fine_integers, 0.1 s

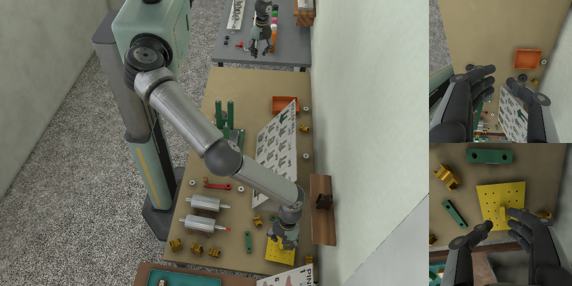R 540 -446 79, -1 -1 -100, 100 -10 -1, 25, tips 0 -23 145, 23 20 146, 0 20 146, -23 20 146. L 392 367 324, 0 -1 -100, 100 0 0, 20, tips 0 20 145, 23 -18 147, 0 -18 147, -23 -18 147. Base. Camera 415 -942 1277, -13 61 -78, 99 15 -5
54026,-44564,7882,23248,21082,-191,2549,0,-2289,14520,2303,2030,14611,0,2030,14611,-2303,2030,14611,39152,36669,32353,22144,22192,-112,1976,0,1954,14469,2303,-1772,14652,0,-1792,14676,-2303,-1800,14664,0,0,0

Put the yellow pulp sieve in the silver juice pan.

54019,-44558,7229,23238,21069,-180,2558,0,-2297,14528,2303,2064,14621,0,2064,14621,-2303,2064,14621,39137,36655,32358,22145,22191,-113,1994,0,1964,14465,2303,-1784,14650,0,-1800,14671,-2303,-1740,14665,-4,3,0
